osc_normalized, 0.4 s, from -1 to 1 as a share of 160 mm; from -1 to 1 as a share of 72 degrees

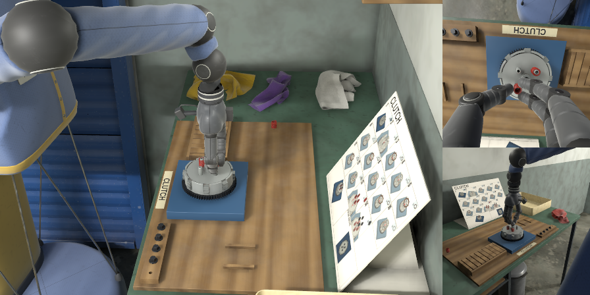R 676 -117 924, 0 0 -100, -19 98 0, 8, tips 0 -17 176, 15 12 177, -15 14 178. Base. Camera 1049 -1318 1805, -23 80 -56, 96 26 -3

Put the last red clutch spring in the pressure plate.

[-0.002, 0.004, 0.090, 0.000, 0.000, 0.000, 0.90, 0.000, 0.000, 0.000, 0.000, 0.000, 0.000, 0.000, 0.000, 0.000, 0.000, 0.000, 0.000]
